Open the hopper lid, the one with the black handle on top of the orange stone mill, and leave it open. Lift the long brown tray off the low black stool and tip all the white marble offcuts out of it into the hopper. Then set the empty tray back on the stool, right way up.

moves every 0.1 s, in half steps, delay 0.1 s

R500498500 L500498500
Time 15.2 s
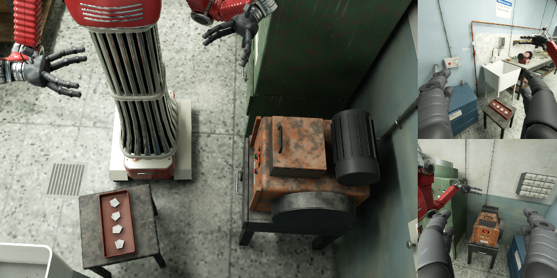C565 R409748420600507504505483402126t518426647i518574647m482574647r482426647e341801476 L519761451441507420420503559126t518574647i518426647m482426647r482574647e504808538

R500502500e492502501 L500502500
R500512502e478508502 L500512502e500514502
R500526502e468520503 L500524502e500526504
R500536502e468530505 L500536500e500538504
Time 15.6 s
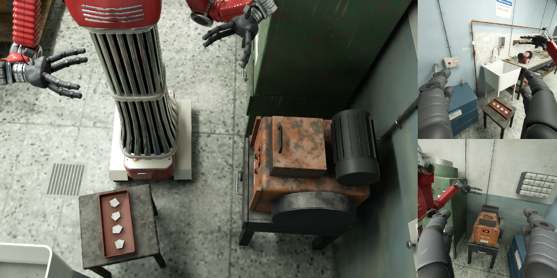C565 R410751420600507504505484402126t518426647i518574647m482574647r482426647e337803476 L519764451441507420420503559126t518574647i518426647m482426647r482574647e504810539

R500546500e473536507 L500546500e494542505
R500552500e477538508 L500552500e492544505
R498544500e482538504 L500544502e496542502
R498540502e486538501 L500540502e500542502
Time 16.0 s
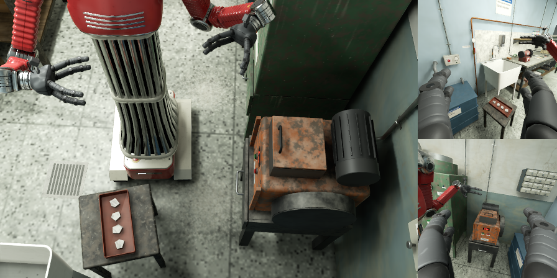C565 R409762420600507504505484401126t518426647i518574647m482574647r482426647e332811478 L519774451441507420420503559126t518574647i518426647m482426647r482574647e503819539

R500538500e488538499 L500538502e502542500
R502540500e488538501 L500542500e498542500
R500540500e488536501 L500540500e498540502
R498538502e488536501 L500538500e500540502
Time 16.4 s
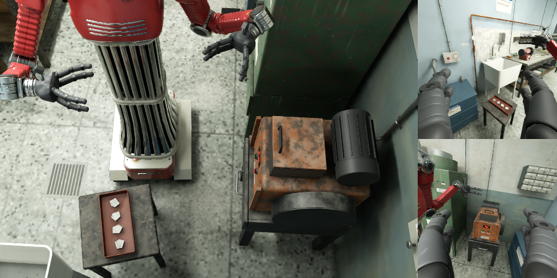C565 R410771420600507504505483402126t518426647i518574647m482574647r482426647e330819478 L519784451441507420420503559126t518574647i518426647m482426647r482574647e503828539

R500538502e488538499 L500538502e502542502
R500540502e488538499 L500540502e500542500
R500538500e488536499 L500538500e500542500
R500534500e485534495 L498534500e504542500
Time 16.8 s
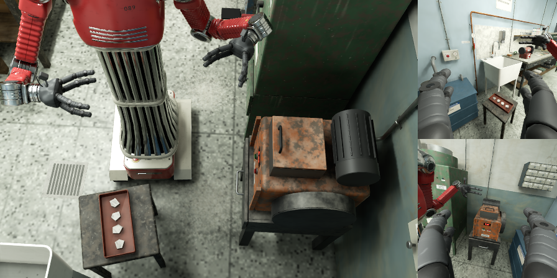C565 R409780420600507504505484402126t518426647i518574647m482574647r482426647e327827477 L519793451441507420420503559126t518574647i518426647m482426647r482574647e503837540

R500520500e485528491 L498520500e510536499
R500508502e487512495 L500508502
hold
hold
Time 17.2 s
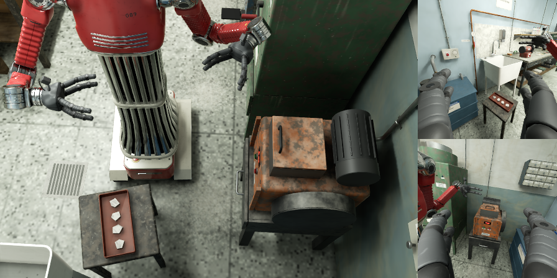C565 R410783420600507504505484402126t518426647i518574647m482574647r482426647e325830476 L519795451441507420420503559126t518574647i518426647m482426647r482574647e505842539

L500500500
hold
hold
Le508492519
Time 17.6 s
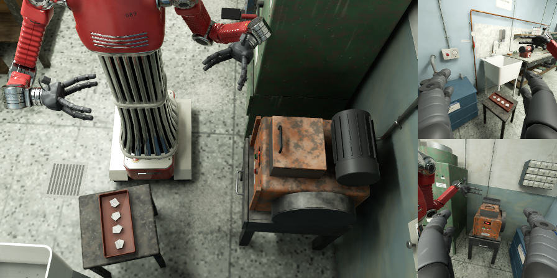C565 R410783420600507504505484402126t518426647i518574647m482574647r482426647e325830476 L519796451441507420420503559126t518574647i518426647m482426647r482574647e504842539

Le518482542
Le523474552
Le523472552
Le523470548
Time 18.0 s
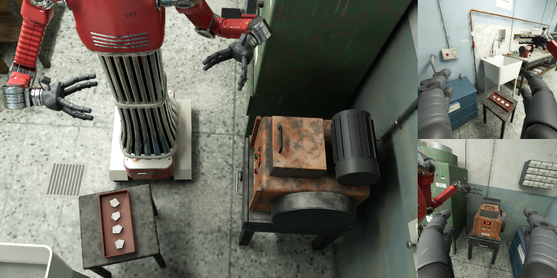C565 R410783421600507504505483402126t518426647i518574647m482574647r482426647e325830476 L519796451441507420420503560126t518574647i518426647m482426647r482574647e509837549

L502500498500498500500t500498500i500502500m500502500r500498500e518472542
L509506491500492504500t500494500i500506500m500506500r500494500e502486524
L516516480501484508500t500491500i500509500m500509500r500491500
L523524466503476514500t500490500i500510500m500510500r500490500
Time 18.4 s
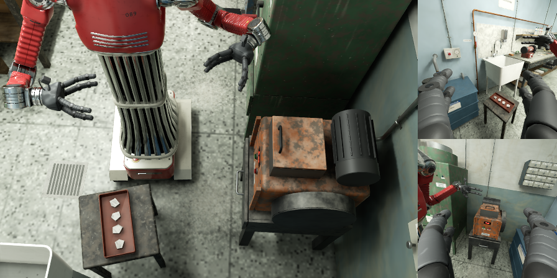C565 R410783421600507504505484402126t518426647i518574647m482574647r482426647e325830476 L521798449445506416416501555121t518568647i518432647m482432647r482568647e510834555

L528530455506472516500t500490500i500510500m500510500r500490500
L534534453506468518500t500493500i500511500m500511500r500489500
L535536450506464518500t500494500i500510500m500510500r500490500
L533536451506464518500t500495500i500504500m500504500r500496500
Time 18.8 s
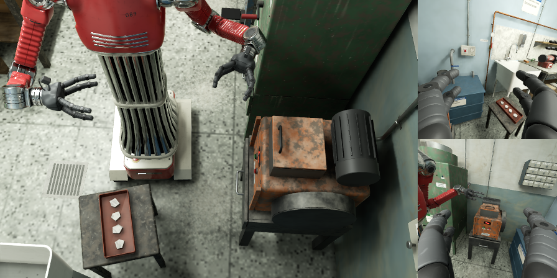C565 R410783420600507504505483402126t518426647i518574647m482574647r482426647e325830476 L528805438465504406407488534097t518558647i518445647m482445647r482555647e503838551

L531536451506466518500t500496500i500499500m500499500r500501500
L533536451506466518500t500498501i500511500m500511500r500489500
L533534451506466518500t500503500i500501500m500501500r500499500
L533534449506464520500t500500499i500502500m500502500r500498500
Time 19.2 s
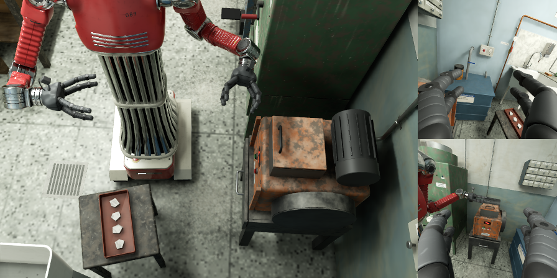C565 R410783420600507504505483402126t518426647i518574647m482574647r482426647e325830476 L536813427489504401404474510088t518555647i518451647m482451647r482549647e495842545

L531534449506466518500t500499499i500500499m500500499r500500499
L533534449506466518500t500496500i500499500m500499500r500501500
L533534451506466518500i500499500m500499500r500501500e442520421
L533536451506466518500e435516410
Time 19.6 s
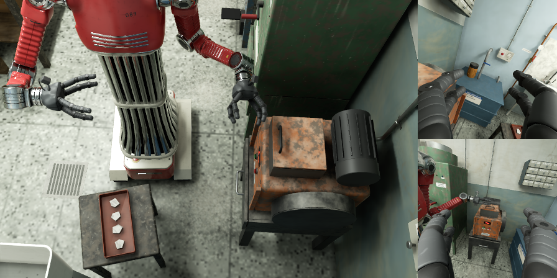C565 R410783420600507504505484402126t518426647i518574647m482574647r482426647e325830476 L544821416513508401409461485088t518553647i518449647m482449647r482551647e485846531

L533534451506466518500
L533532451508466517500
L530530453508468515500e451496414
L521524464505476512500e475496446
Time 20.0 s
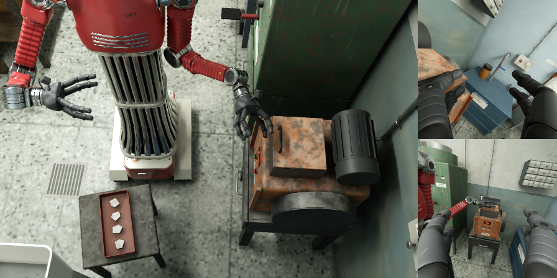C565 R409783420600507504505484402126t518426647i518574647m482574647r482426647e325830476 L552828405535515407421452462088t518552647i518448647m482448647r482552647e474847511

L514514479503484508500e492498475
L509506491
hold
hold
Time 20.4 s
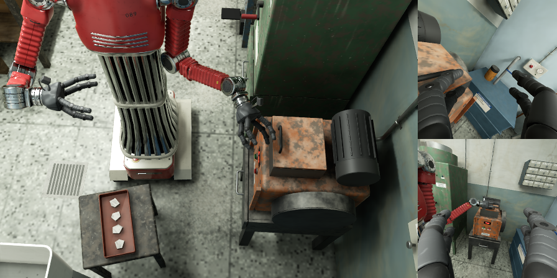C565 R410783420600507504505484402126t518426647i518574647m482574647r482426647e325830476 L554831402540518410426449456088t518552647i518448647m482448647r482552647e473847508

hold
hold
hold
L500496504
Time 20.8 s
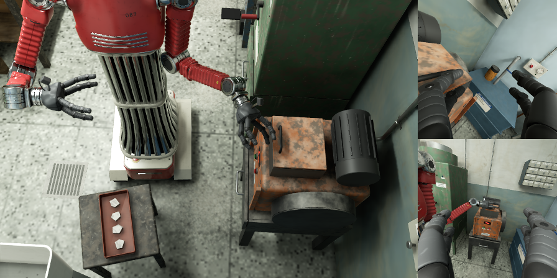C565 R410783420600507504505484402126t518426647i518574647m482574647r482426647e325830476 L554831402540518410426449456088t518552647i518448647m482448647r482552647e473847508

hold
hold
hold
L516504500
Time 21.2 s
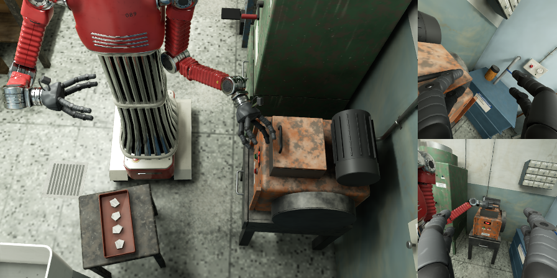C565 R410783420600507504505484402126t518426647i518574647m482574647r482426647e325830476 L554830403540518410426449456088t518552647i518448647m482448647r482552647e473847508

L530510501
L538514500
L538514500500498502500
L536510500
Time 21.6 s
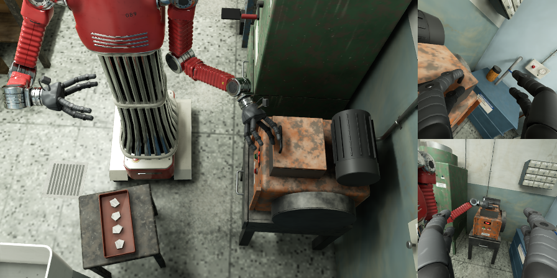C565 R410783420600507504505484402126t518426647i518574647m482574647r482426647e325830476 L561834403541518411426449456088t518552647i518448647m482448647r482552647e480848508

L534508499
L532506499
L526504499
L516500500
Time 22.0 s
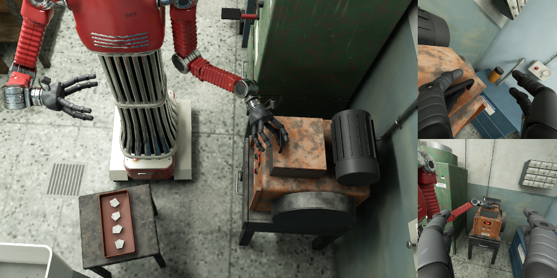C565 R410783420600507504505484402126t518426647i518574647m482574647r482426647e325830476 L568835402541518411426449456088t518552647i518448647m482448647r482552647e486848508

hold
L500498502
hold
hold
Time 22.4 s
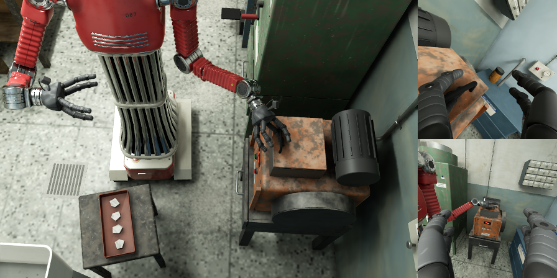C565 R410783420600507504505484402126t518426647i518574647m482574647r482426647e325830476 L569836402541518411426449456088t518552647i518448647m482448647r482552647e486848508

hold
L498498500
L498498498
hold
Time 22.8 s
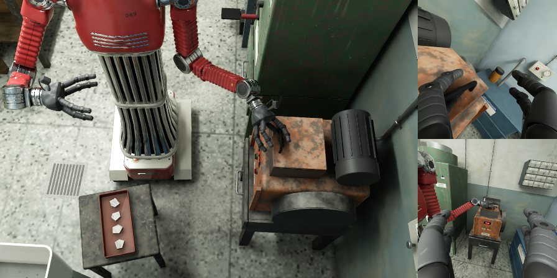C565 R410783420600507504505484402126t518426647i518574647m482574647r482426647e325830476 L568836402541518411426449456088t518552647i518448647m482448647r482552647e486848508

hold
L500498502
hold
L502490502500500502500
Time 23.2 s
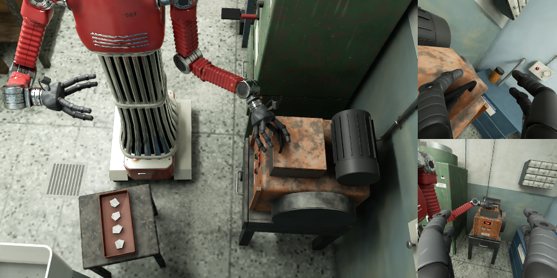C565 R410783420600507504505484402126t518426647i518574647m482574647r482426647e325830476 L568836402541518411426449456088t518552647i518448647m482448647r482552647e486848508

L506478499503498506500
L512458497507496509500
L518436494513494511500e509490429
L528420495519494510500
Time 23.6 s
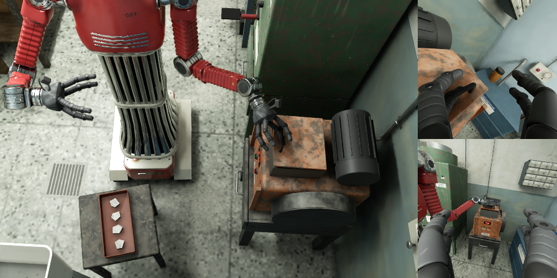C565 R410783420600507504505484402126t518426647i518574647m482574647r482426647e325830476 L571829401542525413431447451088t518552647i518448647m482447647r482552647e487847499

L536418495523496510500m500501500
L544420494525500508500m500502500
L550426495529504505500
L552436497530508501500e628454471
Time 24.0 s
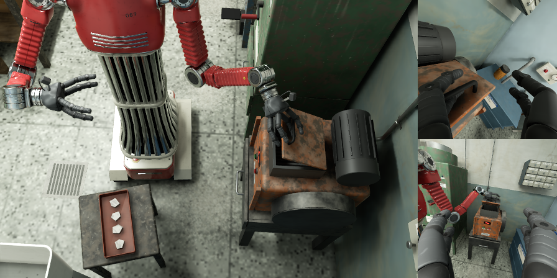C565 R410783420600507504505484402126t518426647i518574647m482574647r482426647e325830476 L580813400540543419434452442088t518552647i518448647m482447647r482552647e505840485

L556442497528510499500m500502500e645446502
L556454499526514499500e645438522
L556460501526518499500e638430533
L554468501524522498500e620424535
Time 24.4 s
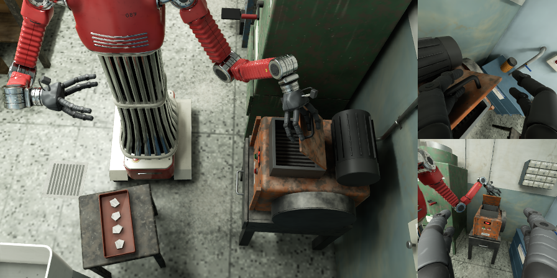C565 R410783420600507504505484402126t518426647i518574647m482574647r482426647e325830476 L591804399533558425429463440088t518552647i518448647m482449647r482552647e534828488

L554476501522522498500e595426525
L555482503518524498500m500499500e569434509
L553488503516526498500m500498500e554440499
L551492503514528497500m500497500e546444496
